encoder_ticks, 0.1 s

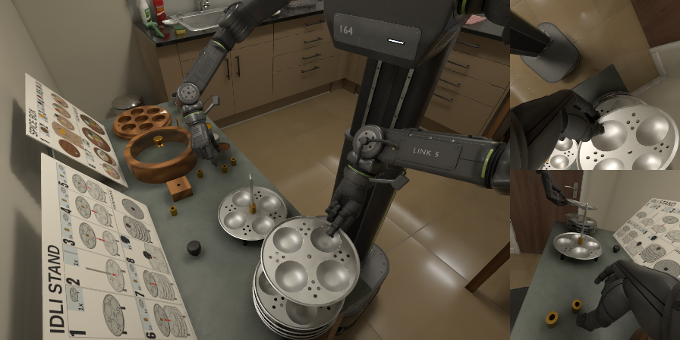R joints 3 60 -34 86 109 -49 -53, 362 -301 68, -29 29 -91, 70 71 1, 38, tips 13 5 105, 12 74 105, 5 36 62, -9 34 55, -18 33 50. L joints 62 42 -117 125 13 -76 -74, 392 140 133, 92 -1 -39, 39 -1 92, 0, tips 13 -34 104, 19 -45 105, 4 -43 104, -8 -32 49, -18 -35 43. Torso joints 921. Base. Camera 746 297 632, -50 -55 -67, -72 69 -2
2084,2733,1657,3031,3293,1493,1442,38,13,5,105,12,74,105,5,36,62,-9,34,55,-18,33,50,2750,2524,722,3474,2192,1184,1208,0,13,-34,104,19,-45,105,4,-43,104,-8,-32,49,-18,-35,43,921,0,0,2048

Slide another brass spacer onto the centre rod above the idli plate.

2081,2729,1656,3021,3292,1492,1431,38,13,5,104,12,74,105,5,37,62,-9,34,55,-18,33,50,2749,2523,721,3474,2189,1182,1209,0,16,-66,86,16,-29,97,4,-29,96,-8,-33,49,-18,-35,43,921,0,0,2048
